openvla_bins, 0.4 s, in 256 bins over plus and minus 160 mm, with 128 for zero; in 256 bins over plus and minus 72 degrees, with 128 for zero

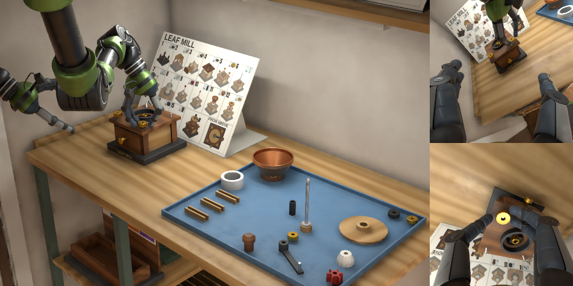R -201 -60 1865, -1 89 46, -96 -14 25, 29, tips 0 -24 145, 12 22 146, -12 23 146. L -399 -98 1755, 70 15 70, 30 82 -48, 126, tips 0 75 145, 12 -74 147, -12 -74 147. Base. Camera 880, -3 -90 -44

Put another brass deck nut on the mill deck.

135 116 113 128 129 130 64 128 126 128 128 130 128 128 129 128 128 128 128 128 128 128 255 128 128 128 128 128 128 128 128 128 128 128 128
